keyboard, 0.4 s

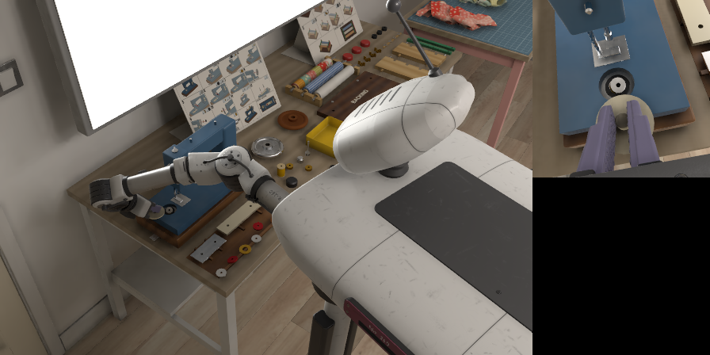R -324 1144 1154, 41 74 53, 79 0 -61, 13. Base. Camera 1266, 0 66 75, 100 0 0

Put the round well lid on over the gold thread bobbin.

> a2 f1 w1 x3
